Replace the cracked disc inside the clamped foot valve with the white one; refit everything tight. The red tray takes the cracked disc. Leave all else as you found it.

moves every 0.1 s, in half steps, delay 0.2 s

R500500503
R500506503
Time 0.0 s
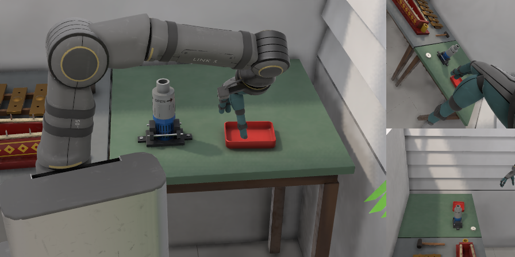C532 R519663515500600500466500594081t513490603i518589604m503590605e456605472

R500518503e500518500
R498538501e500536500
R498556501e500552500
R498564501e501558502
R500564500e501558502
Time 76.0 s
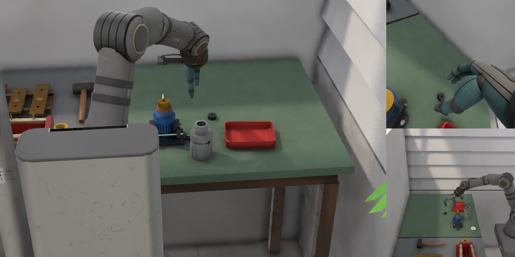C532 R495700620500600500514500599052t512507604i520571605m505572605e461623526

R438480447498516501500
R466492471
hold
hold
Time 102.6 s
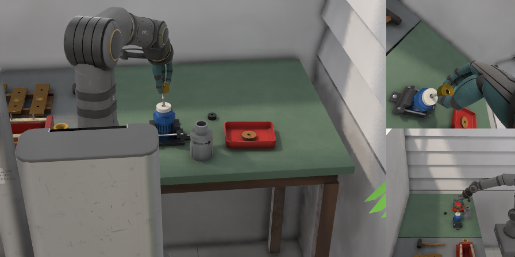C532 R480694608500600500526500597021t513519604i520552605m505554605e456620511

R499522506
R497538505
R498546504
R498552501
R498550501
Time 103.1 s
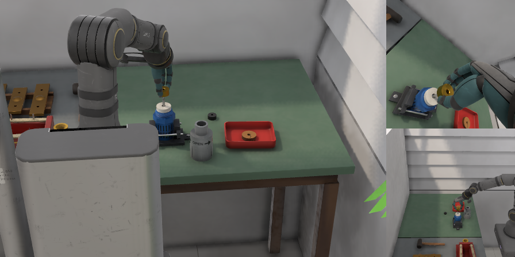C532 R480698609500600500526500596021t513519604i520552605m505554605e458620513

R500536500
hold
hold
R500502500
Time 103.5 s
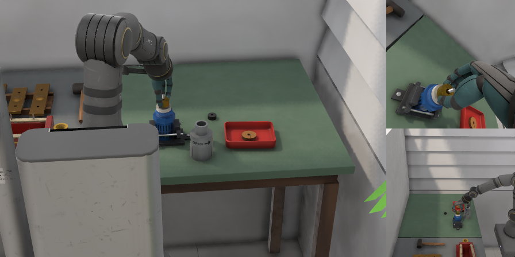C532 R480705609500600500526500597021t513519604i520552605m505554605e460620516

hold
hold
Rt500509498i500496499m500495498
R501500502501498502500t500499500i500499500m500499500
R501500502501496502500i500501500m500501500
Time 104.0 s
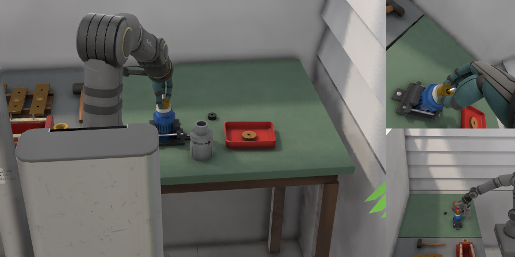C532 R480705609500600500526500597021t513519604i520552605m505554605e460620516

R501496502500494500500t500499500i500502500m500502500
R500474500500490500500t500499500i500503500m500502500
R501452502500488500500t500498500i500503500m500503500
R508434506498484501500t500493500i500510500m500509500
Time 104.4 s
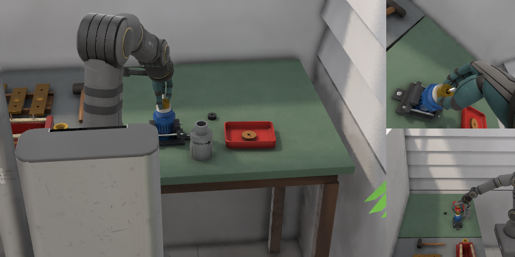C532 R480703609500600500523500597026t513517604i520555605m505556605e460620516

R520434517500480500500t500491500i500513500m500512500
R551462543500476500500t500495500
R584496570500476500500
R612538591500476500500e629546590
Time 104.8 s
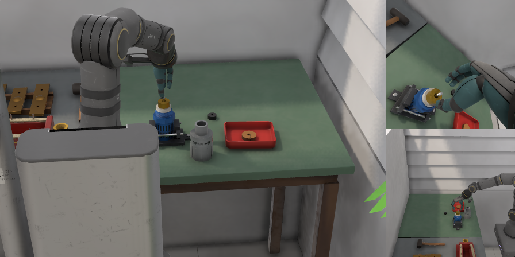C532 R484694612500600500512500599045t513510605i520567605m505568605e460620515

R624570602500476500500e644572601
R621598599500476500500e641596601
R614614590500476500500e623612595
R585616568502478499500
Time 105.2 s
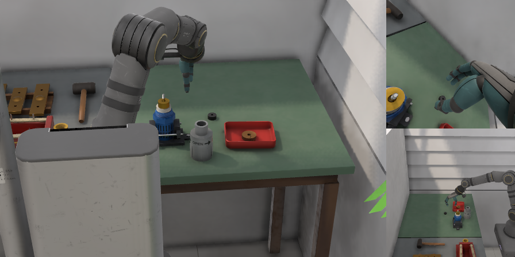C532 R500702626500600499500501600046t513510605i520568605m505568605e481629530

R555602545502484499500
R528570524502490499500
hold
hold
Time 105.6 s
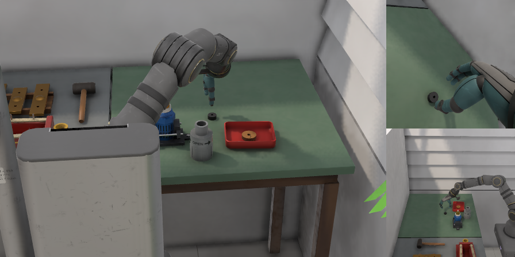C532 R512720635500600499489501599046t513510605i520568605m505568605e493644540

hold
R500500500
hold
R500512500t500506500i500495500m500495500
R500534497
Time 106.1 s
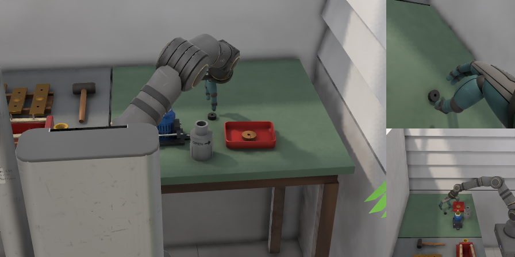C532 R512721635500600500489500599046t513510605i520568605m505568605e494645541

R500552497t500506500i500495500m500495500
R500558497t500505500i500495500m500495500
R499546498t500502500i500498500m500498500
R499528498t500507499i500496499m500496499
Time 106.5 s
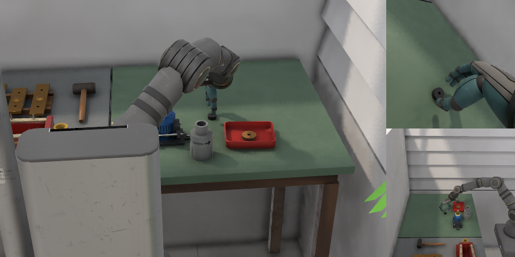C532 R512728634500600500489500599032t513517605i520562605m505562605e496647541

Rt500501500i500499500m500499500
R500504500t500506499i500496500m500496499
Rt500499500i500500501m501500500
hold
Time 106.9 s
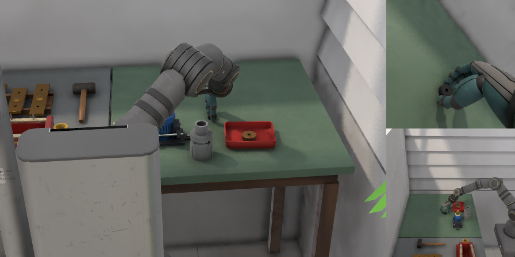C532 R512731634500600500489500599025t513521604i520559605m505559605e496649542

Rt500500501i500497500m500498501
Rt500503500i500493499m500496500
Rt500504500m500495500
Rt500505500i500494500m500495500
Rt500499500i500501500m500495500
Rt500501500i500499500m500499500
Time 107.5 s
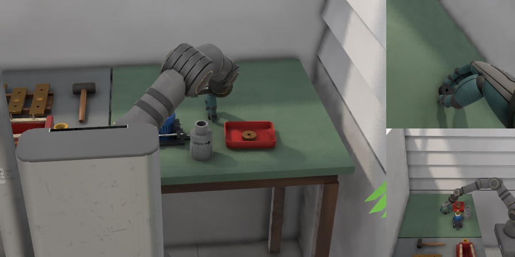C532 R512731634500600500489500599020t513522604i520554605m506555605e496649542

Rt500507498i499497499m500498499
Rt501514496i499494498m499496497
R498496501501496502500t501512497i499495499m499496498
R498474501501476502500m499495498
